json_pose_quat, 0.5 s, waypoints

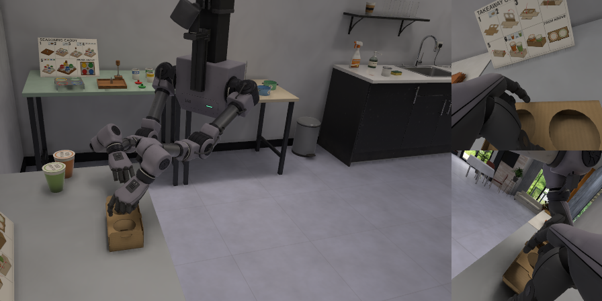R 598 29 94, 10 29 -95, 50 81 30, 50, tips 15 2 125, 24 91 126, 5 44 75, -11 40 66, -27 37 60. L 733 128 98, -8 -21 -97, -97 23 3, 50, tips 15 -2 124, 25 -91 125, 5 -44 74, -11 -40 66, -27 -37 60. Base. Camera 1544 918 855, -81 -42 -42, -49 87 9
{"right": {"position": [0.598, 0.029, 0.094], "rotation": [0.012, 0.263, 0.952, 0.155], "gripper": 0.050, "thumb": [0.015, 0.002, 0.125], "index": [0.024, 0.091, 0.126], "middle": [0.005, 0.044, 0.075], "ring": [-0.011, 0.040, 0.066], "little": [-0.027, 0.037, 0.060]}, "left": {"position": [0.733, 0.128, 0.098], "rotation": [0.099, 0.620, -0.776, 0.059], "gripper": 0.050, "thumb": [0.015, -0.002, 0.124], "index": [0.025, -0.091, 0.125], "middle": [0.005, -0.044, 0.074], "ring": [-0.011, -0.040, 0.066], "little": [-0.027, -0.037, 0.060]}, "base": [0.000, 0.000, 0.000]}

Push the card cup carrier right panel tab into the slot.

{"right": {"position": [0.597, 0.028, 0.092], "rotation": [0.009, 0.259, 0.954, 0.149], "gripper": 0.027, "thumb": [0.015, 0.018, 0.109], "index": [0.023, 0.072, 0.110]}, "left": {"position": [0.732, 0.128, 0.098], "gripper": 0.051, "index": [0.024, -0.090, 0.125], "middle": [0.005, -0.043, 0.074]}}
